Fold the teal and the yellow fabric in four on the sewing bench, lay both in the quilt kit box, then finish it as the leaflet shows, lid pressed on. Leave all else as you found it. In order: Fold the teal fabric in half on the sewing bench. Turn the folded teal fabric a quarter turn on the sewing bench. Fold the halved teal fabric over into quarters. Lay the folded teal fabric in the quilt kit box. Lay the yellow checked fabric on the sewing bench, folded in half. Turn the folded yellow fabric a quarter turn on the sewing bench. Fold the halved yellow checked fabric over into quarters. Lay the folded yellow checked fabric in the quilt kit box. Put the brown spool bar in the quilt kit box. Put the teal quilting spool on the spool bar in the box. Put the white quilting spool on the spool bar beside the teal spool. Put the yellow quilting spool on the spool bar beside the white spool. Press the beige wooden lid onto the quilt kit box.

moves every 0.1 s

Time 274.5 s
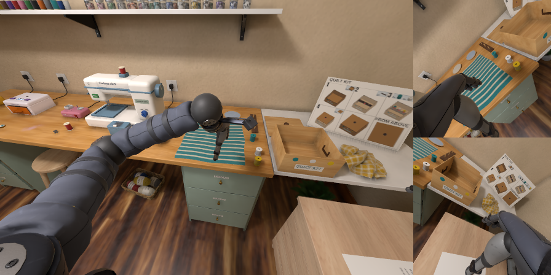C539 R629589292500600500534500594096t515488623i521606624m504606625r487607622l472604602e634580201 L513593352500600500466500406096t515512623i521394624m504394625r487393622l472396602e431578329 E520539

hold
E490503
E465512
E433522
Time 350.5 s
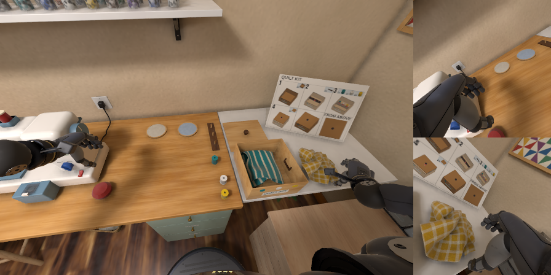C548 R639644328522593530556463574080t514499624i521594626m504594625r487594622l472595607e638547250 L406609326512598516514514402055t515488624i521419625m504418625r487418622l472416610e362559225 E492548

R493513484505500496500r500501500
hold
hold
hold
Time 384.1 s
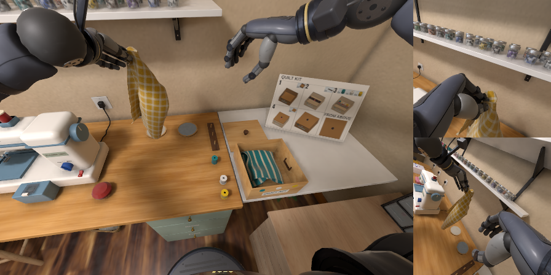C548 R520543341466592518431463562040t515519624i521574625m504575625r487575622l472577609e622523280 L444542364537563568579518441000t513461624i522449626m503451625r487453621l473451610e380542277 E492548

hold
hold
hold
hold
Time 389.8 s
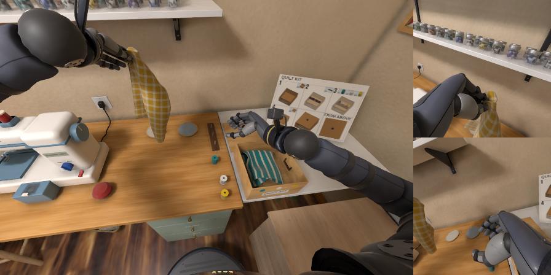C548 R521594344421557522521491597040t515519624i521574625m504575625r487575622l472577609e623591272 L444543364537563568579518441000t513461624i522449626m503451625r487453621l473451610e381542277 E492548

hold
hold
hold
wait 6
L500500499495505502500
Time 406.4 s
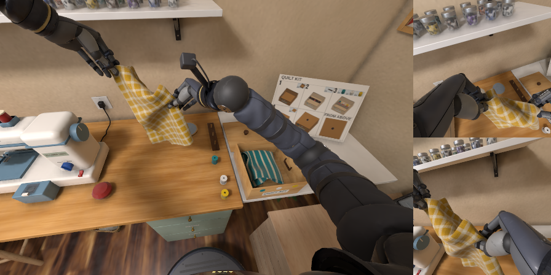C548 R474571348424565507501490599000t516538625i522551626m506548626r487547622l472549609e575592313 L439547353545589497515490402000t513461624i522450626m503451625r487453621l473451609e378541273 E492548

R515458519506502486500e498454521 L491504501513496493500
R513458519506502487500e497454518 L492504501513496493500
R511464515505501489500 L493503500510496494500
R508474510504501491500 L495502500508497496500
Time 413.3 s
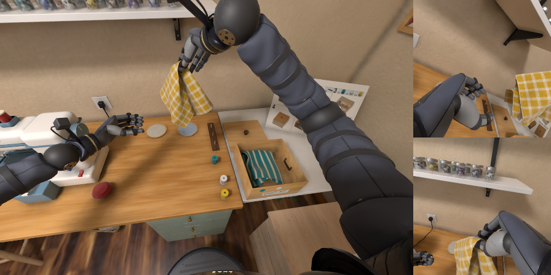C548 R483548360447583518500479598000t516538625i522551626m506548626r487547622l472549609e572565322 L441595348592524531532501405044t515483625i521424625m504424625r487423622l473421609e366571242 E492548

hold
L501500500
L502500500
hold
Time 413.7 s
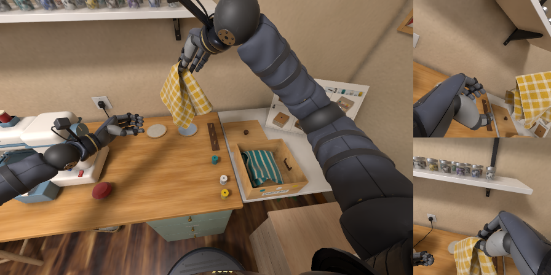C548 R483548360447583518500479598000t516538625i522551626m506549626r487547622l472549609e572565322 L442595348592524531532501405044t515483625i521424625m504424625r487423622l473421609e366572243 E492548

hold
L500500500
hold
hold
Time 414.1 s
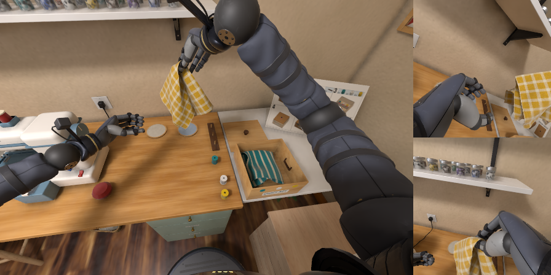C548 R483548360447583518500479598000t516538625i522551626m506549626r487547622l472549609e572565322 L442595348592524531532501405044t515483625i521424625m504424625r487423622l473421609e366572243 E492548

hold
hold
hold
hold
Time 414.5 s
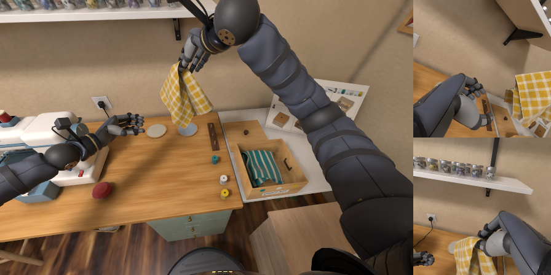C548 R483548360447583518500479598000t516538625i522551626m506548626r487547622l472549609e572565322 L442595348592524531532501405044t515483625i521424625m504424625r487423622l473421609e366572243 E492548

hold
hold
hold
hold
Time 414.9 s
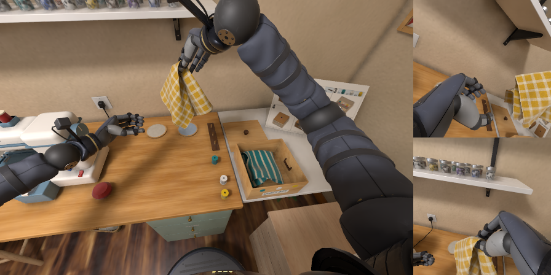C548 R483548360447583518500479598000t516538625i522551626m506548626r487547622l472549609e572565322 L442595348592524531532501405044t515483625i521424625m504424625r487423622l473421609e366572243 E492548

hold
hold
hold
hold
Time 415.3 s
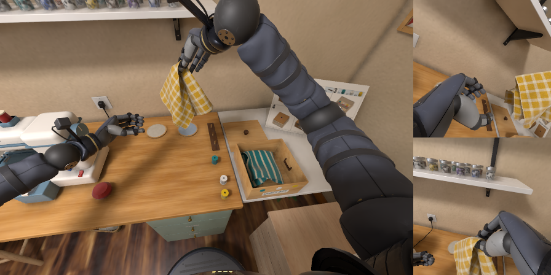C548 R483548360447583518500479598000t516538625i522551626m506548626r487547622l472549609e572565322 L442595348592524531532501405044t515483625i521424625m504424625r487423622l473421609e366572243 E492548

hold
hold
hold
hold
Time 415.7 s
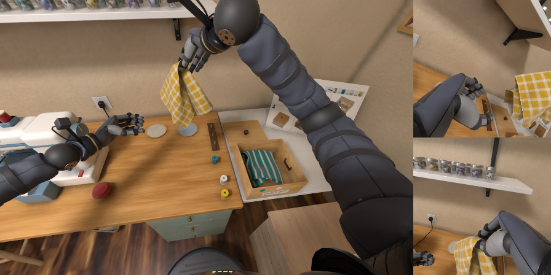C548 R483548360447583518500479598000t516538625i522551626m506549626r487547622l472549609e572565322 L442595348592524531532501405044t515483625i521424625m504424625r487423622l473421609e366572243 E492548

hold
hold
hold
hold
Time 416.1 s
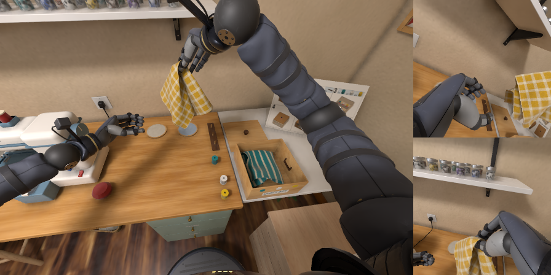C548 R483548360447583518500479598000t516538625i522551626m506548626r487547622l472549609e572565322 L442595348592524531532501405044t515483625i521424625m504424625r487423622l473421609e366572243 E492548

L507503497499500493500t500498500m500501500r500501500l500501500
L513506494498500486500t500499500r500502500l500502500
L516507492497500483500t500494499i500502500m500502499
L515506493497499482500t500498500i500503500m500503500r500502500l500502500
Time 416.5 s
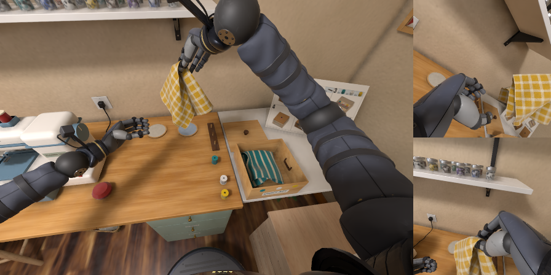C548 R483548360447583518500479598000t516538625i522551626m506549626r487547622l472549609e572565322 L446596346595510530531493405041t515481624i521424625m504425625r487425622l472423609e368581241 E492548

L516507493497499482500t500494499m500502500
L516507492497499483500t500499500i500502500m500502500r500502500l500502500
L516507492498499483500t500495499i500503500
L516507493498499483500t500500501m500502500r500503500l500502500
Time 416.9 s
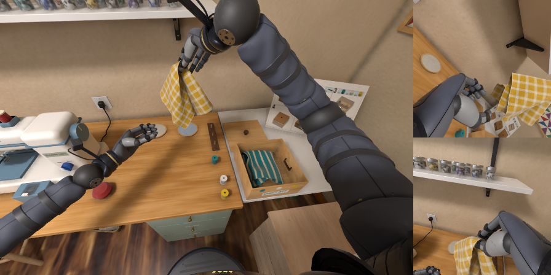C548 R483548360447583518500479598000t516538625i522551626m506548626r487547622l472549609e572565322 L454599343593484532529480406033t515476624i521429625m504427625r487427622l472425609e375596237 E492548

L516507493497500483500t500496500r500502500
L516506493497500482500t500501500i500501500m500503500r500502500l500502500
L516505495498499482500t500495499i500503500m500501500
L516504496497499483500t500501500i500502500m500502500r500502500l500503500
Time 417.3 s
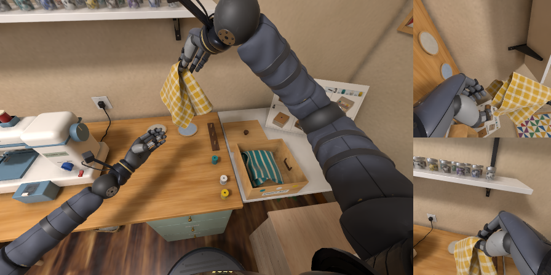C548 R483548360447583518500479598000t516538625i522551626m506548626r487547622l472549609e572565322 L459600341587464533524471407029t515474624i521430625m504430625r487429622l472427609e383608235 E492548

L517502498497499483500t500496500m500501500l500502500e526528495
L518499500497499483500t500501500i500501500m500503500r500502500l500502500e529528497
L519496503497500484500t500496499i500503499m500501499e530525500
L517494504498500486500t500501500i500501500m500501500r500501500e527520502
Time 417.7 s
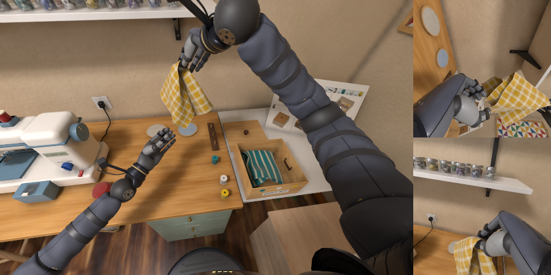C548 R483548360447583518500479598000t516538625i522551626m506548626r487547622l472549609e572565322 L467598341574443536515461409024t515472623i521433625m504432625r487432622l472430609e394619234 E492548

L511496503499500491500t500495500i500502500
Lt501490498i499504499m500502500
Lt501486496i499507498m500504499
Lt499506501i500498501m499500500
